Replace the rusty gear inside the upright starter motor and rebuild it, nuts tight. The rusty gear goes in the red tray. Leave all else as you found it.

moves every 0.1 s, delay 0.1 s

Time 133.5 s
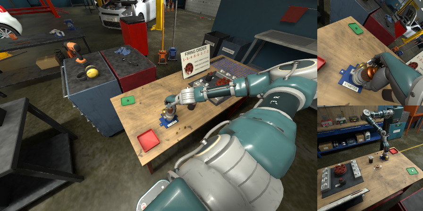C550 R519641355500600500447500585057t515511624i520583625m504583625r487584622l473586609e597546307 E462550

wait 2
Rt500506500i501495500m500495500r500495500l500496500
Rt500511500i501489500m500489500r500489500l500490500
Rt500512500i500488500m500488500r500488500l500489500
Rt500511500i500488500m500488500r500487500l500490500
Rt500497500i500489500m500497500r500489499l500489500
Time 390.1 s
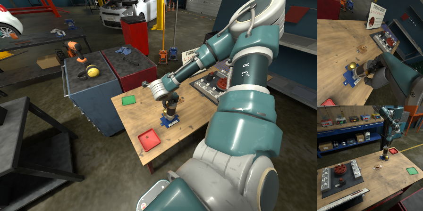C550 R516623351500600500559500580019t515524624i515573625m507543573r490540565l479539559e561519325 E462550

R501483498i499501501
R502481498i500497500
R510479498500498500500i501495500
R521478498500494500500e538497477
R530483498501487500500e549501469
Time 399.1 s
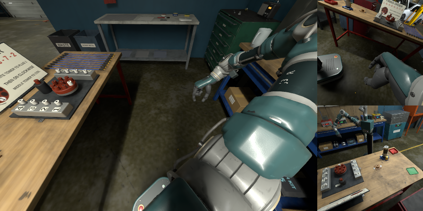C550 R559613349497594465401500511018t515524624i515570626m507544574r490540566l478539560e586514305 E462550

R500521499e501525501
R500521499e501525501
R500522499e501526502
R500522498e501525501
R500521498e501524501
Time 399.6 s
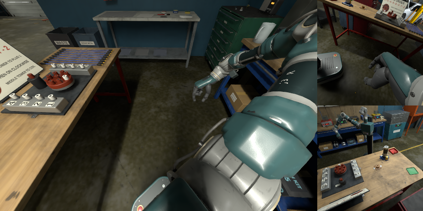C550 R559613349497594465401500511018t515524624i515570626m507544574r490540566l478539560e586514305 E462550

R500520498e501523501
R499519499e500523501
R499521499e500525501
R500522499e501526501
R500522499e501526501
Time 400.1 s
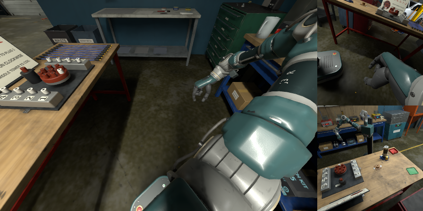C550 R559613349497594465401500511018t515524624i515570626m507544574r490540566l478539560e586514305 E462550

R500523499e501526501
R499523498e501526501
R500522498e501525501
R500521499e501525501
R500521499e501525501
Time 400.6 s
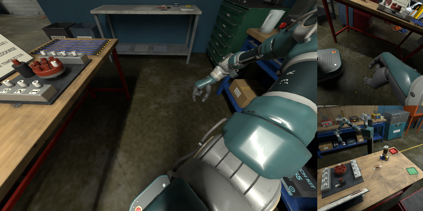C550 R559613349497594465401500511018t515524624i515570626m507544574r490540566l478539560e586514305 E462550

R500521499e501525501
R500522498e501525501
R500522499e500525501
R499520499e500524501
R499517499e500522500
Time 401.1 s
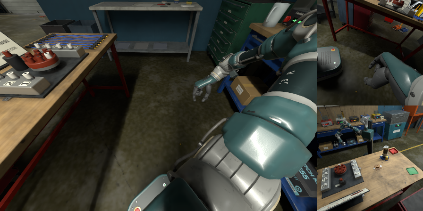C550 R559613349497594465401500511018t515524624i515570626m507544574r490540566l478539560e586513305 E462550

R499514499e500519499
R500511498e500516500
R500507499
hold
R500501499
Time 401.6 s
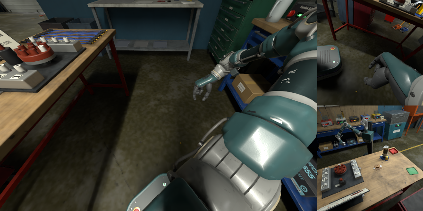C550 R559611349497594465401500511018t515524624i515570626m507544574r490540566l478539560e586513304 E462550

hold
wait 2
R500501499
R500503499e501507501
R500507499e501511501
R500510499e501514500
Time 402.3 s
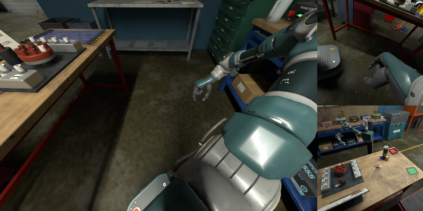C550 R559612349497594465401500511018t515524624i515570626m507544574r490540566l478539560e586513305 E462550

R500513499e500517501
R499517499e500520501
R499521498e501523501
R500523498e502526502
R500526499e502528502
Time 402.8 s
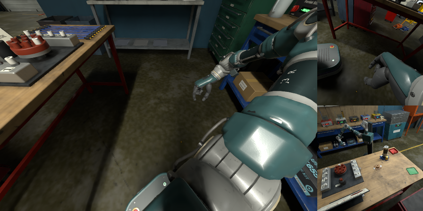C550 R559612349497594465401500511018t515524624i515570626m507544574r490540566l478539560e586514305 E462550

R500527499e501528503
R499524499e501526502
R500520499e501524501
R500521499e501525501
R500522499e501526501
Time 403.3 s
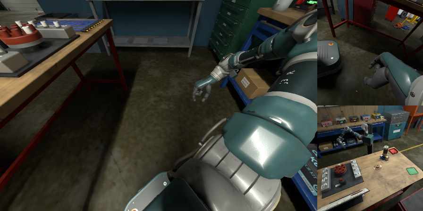C550 R559613349497594465401500511018t515524624i515570626m507544574r490540566l478539560e587514305 E462550

R500523499e501526501
R500522499e501525501
R500521499e500524501
R499522499e500525501
R499523499e501526501
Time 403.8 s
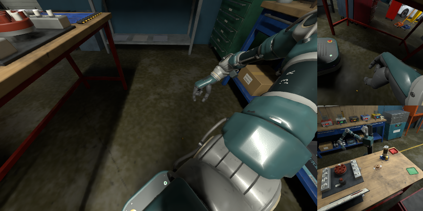C550 R559613349497594465401500511018t515524624i515570626m507544574r490540566l478539560e587513305 E462550

R500523499e501526501
R500523499e501526501
R500522499e500525501
R500521499e501525501
R500521499e501524501
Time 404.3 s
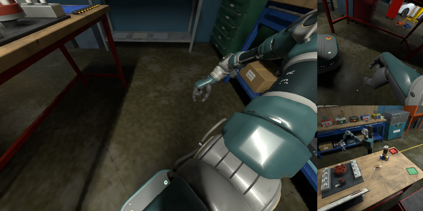C550 R559613349497594465401500511018t515524624i515570626m507544574r490540566l478539560e587514305 E462550

R500521499e501524501
R500521499e500524501
R500522499e501526501
R500522499e501526501
R500523500e501526501
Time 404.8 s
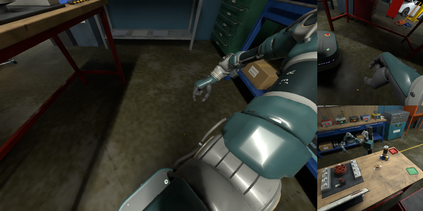C550 R559613349497594465401500511018t515524624i515570626m507544574r490540566l478539560e587515305 E462550

R500522500e500525501
R499523499e501526501
R499523499e501526501
R500522499e501525501
R500522499e500524501
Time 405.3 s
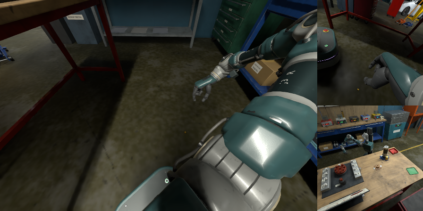C550 R559613349497594465401500511018t515524624i515570626m507544574r490540566l478539560e587514305 E462550

R500522499e500524501
R500522499e501525501
R500521500e501524501
R500520499e501524501
R500521499e501524501
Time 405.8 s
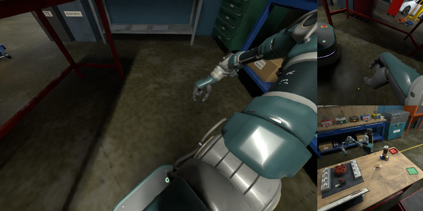C550 R559613349497594465401500511018t515524624i515570626m507544574r490540566l478539560e587515305 E462550

R500520499e501523501
R500520500e500523501
R500521500e500524501
R500522499e501525501
R499521499e501524501
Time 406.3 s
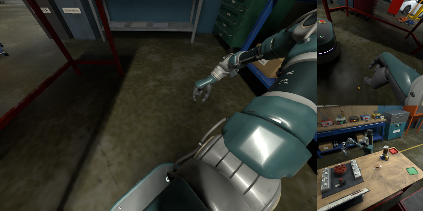C550 R559613349497594465401500511018t515524624i515570626m507544574r490540566l478539560e587514305 E462550

R499519499e500523500
R500517500e499522499
R500514500e500519499
R500510499e500514500
R500506499e501509501
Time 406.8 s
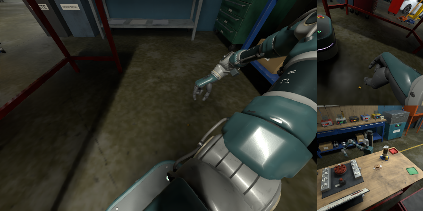C550 R559611349497594465401500511018t515524624i515570626m507544574r490540566l478539560e587513305 E462550

hold
hold
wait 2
Ri500501500
Rt500494501i499508501
Rt500481502i499520501
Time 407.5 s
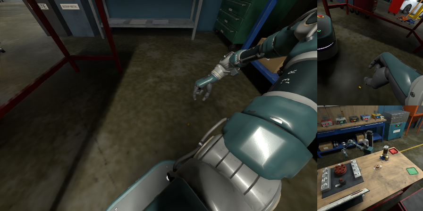C550 R559611349497594465401500511018t515524624i515571626m507544574r490540566l478539560e587514305 E462550

Rt500471500i500529499
Rt500471498i501527497
Rt500481497
hold
hold
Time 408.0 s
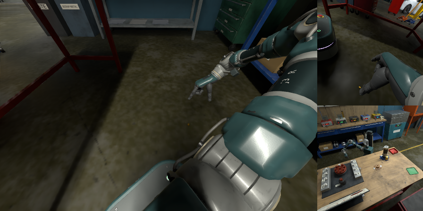C550 R559611349497594465401500511070t515490624i515605624m507544574r490540566l478539560e587514305 E462550

hold
R502514499t501504501i500496501
R505529498500501500500t501510501i500490502
R507545497500502500500t500512501i500489501
R507552498501502500500t500511499i500487497
R507558498501502500500t500510494i500488492
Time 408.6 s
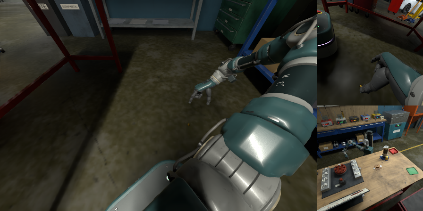C550 R561621349496594465401500512058t516497624i515596626m507544574r490540566l478539560e589520307 E462550

R506558498t500512487i500487485
R505558499501502500500t501512484i501489485
R504558499t500510487i501490490
R503558499500502499500t501511493i501490496
R503557499500502499500t500503498i500500499
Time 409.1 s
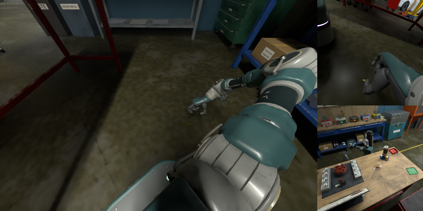C550 R563651348495594466401500515029t516516609i516576608m507544574r490540566l478539560e594545310 E462550

R503552499501502500500t500505499i500497499m500500499r500500499l501500499
R502545500501502500500t500502500i500497500m499500500r501500500l501500500
R501536500
R500528499t500502500m500500501r500500501
R501516499t500500499i500499500
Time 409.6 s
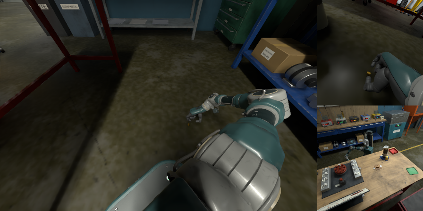C550 R563675348494594466402500517019t516523606i517569607m506544574r491540566l479539559e596573306 E462550

Rt501504499i501496499m500500499r499500499l500500499
Rt500499500i500499500m499500500r500499500l500499500
Rt500502500i500497499m500500499r500500499l500500499
R500499500t500500501i499502501m500500501r500500501l500500501
hold
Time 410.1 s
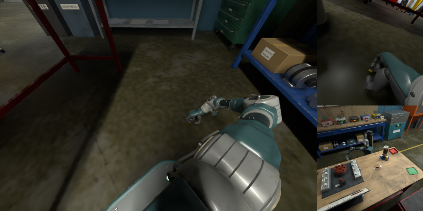C550 R563680347494594466401500517015t517525606i517567607m506543574r490540566l479539559e595577305 E462550

hold
R500499502
hold
R500499502
hold
hold
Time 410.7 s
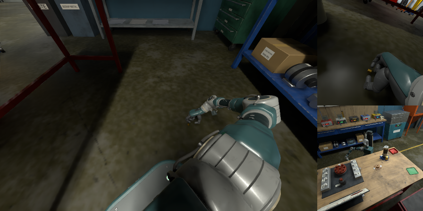C550 R564680348494594466402500517016t517525607i517569608m506543574r490540566l479539560e595578306 E462550

R498500499
R493505500
R488511502500501500500
R488516502
R492518501
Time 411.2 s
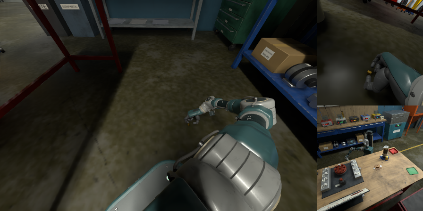C550 R560682349494594466402500518016t517525607i517569608m506543574r490540566l479539560e594581306 E462550

R496516500
R498512500
R500508500501500500500
R500506500
R501503500
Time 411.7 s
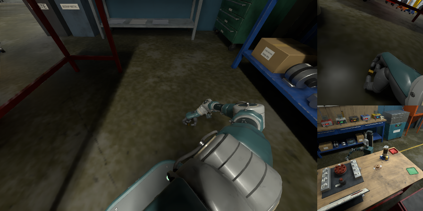C550 R559689349494594466402500518016t517525607i517569608m506543574r490540566l479539560e590588305 E462550

R500501500
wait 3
R500500499
hold
R500501500
hold
hold
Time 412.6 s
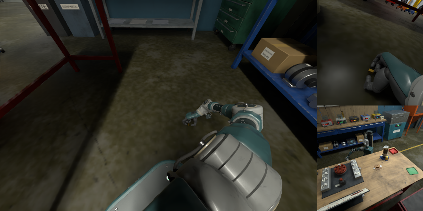C550 R559690349494594467402500518016t517525606i517569608m506543574r490540566l479539560e589589306 E462550

R500500499
hold
hold
R500501499
R500502499
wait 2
Rt500503500i500497500
Rt500505500i500495500
hold
Ri501495500
Ri501495500
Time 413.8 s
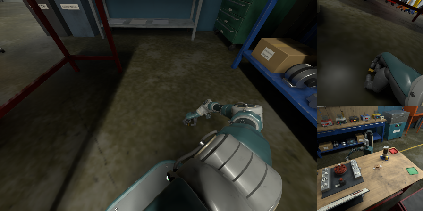C550 R559690349494594467402500518011t518528606i517565608m506543574r490540566l479539560e589590306 E462550

Ri501495500
Rt499503500i500495500
Rt500504500i500495500
Ri500495500
Rt500504500i501495500
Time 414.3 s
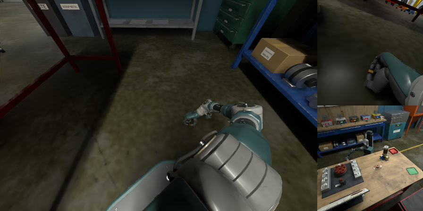C550 R559690349494594467402500518005t518531606i518559608m506543574r490540566l479539560e589590306 E462550

Rt500501499i500499499r500500499l500500499
Rt500503498i501497498m500500497r500500497l500500497
R501501499l501500497
R500497499t500504499i501496498m500500497r500500497
R500494499i500496499m500500497r500500497l501501498
R500490499t499501500m500500497l500500498
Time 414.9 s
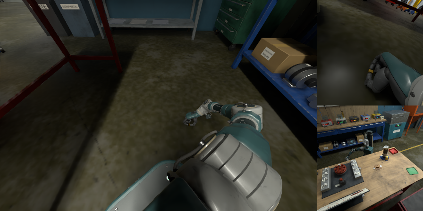C550 R559690349494594467402500518003t518533606i519558608m506543572r490540563l479539557e589589305 E462550

R499489500i500497499m500500497r500500497l500500498
R499489500m500500497r500501498l500501498
R500490500m500500499l500501499
R500490500
R499490500
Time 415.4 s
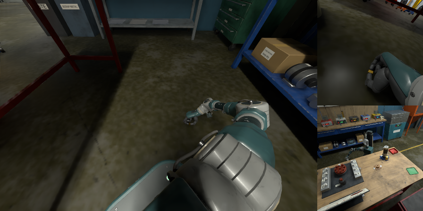C550 R559686349494594467402500518003t518533606i518558608m506544567r490541560l479541554e592585305 E462550

R499493500
hold
hold
hold
R500500500507500499500
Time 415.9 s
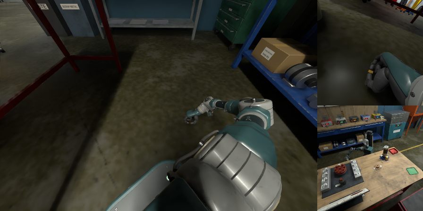C550 R558683349494594467402500518003t517533606i518558608m506544568r490541560l478541554e593582306 E462550

R500500500515500497500
R499499499523499496500
R497500500527499495500
R497500499526500495500
R497501499524500496500
